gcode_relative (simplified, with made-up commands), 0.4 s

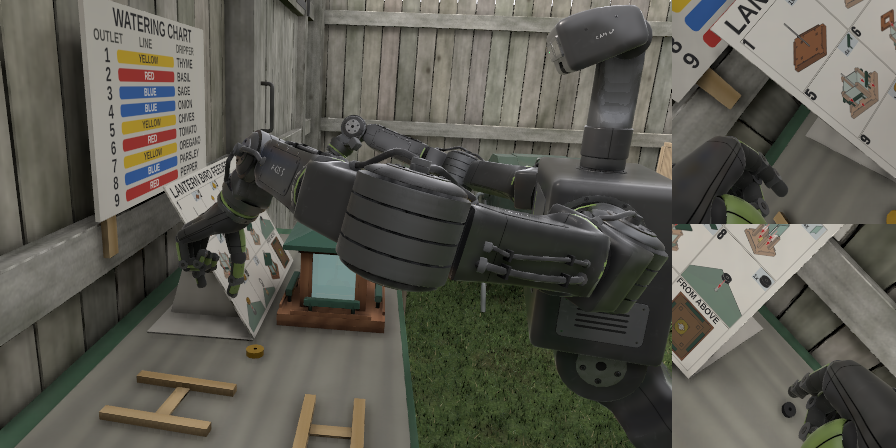R 621 -430 962, 0 0 -100, 90 44 0, 71, tips 15 -12 123, 15 104 124, 6 43 74, -10 40 66, -21 39 60. L 551 206 977, 0 -1 -100, -98 22 0, 27, tips 15 -18 124, 15 -76 125, 6 -43 74, -10 -40 66, -21 -39 60. Base. Camera 181 849 1271, 27 -93 -26, -96 -29 4

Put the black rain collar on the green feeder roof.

T1 G91 G1 X0.3 Y1.5 Z1.1 A0.0 B0.0 C0.0 S70.9
T2 G91 G1 X-0.5 Y2.0 Z-0.1 A0.0 B0.0 C0.0 S27.1
M100 (base) 12.6 -39.1 3.3
